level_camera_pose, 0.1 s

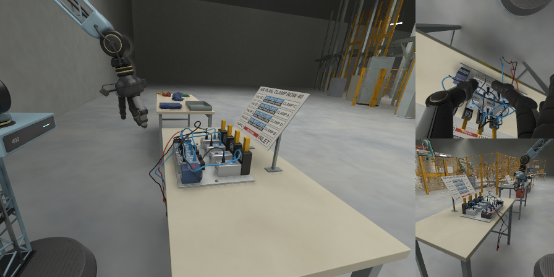R -256 195 740, 23 97 7, -61 9 79, 27, tips 0 -26 176, 30 125 156, 0 24 178, -30 124 157. Base. Camera 1309, 2 32 95, 100 -5 0
R436549435523597507439509579027t500500500i500500500m500500500r500500500 B500500500

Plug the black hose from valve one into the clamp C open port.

R428558440520598506439508578027
